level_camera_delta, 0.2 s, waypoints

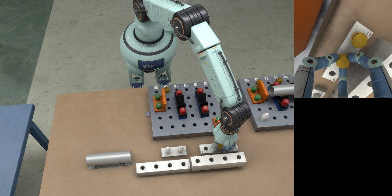R 277 929 419, 0 100 -1, 10 -1 -100, 22, tips 0 -20 146, 17 10 146, -16 9 145. Base. Camera 961, -2 81 59, 100 3 0

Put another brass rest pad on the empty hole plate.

R500491500500500500485t500512495i485491492m515492492 B500500500
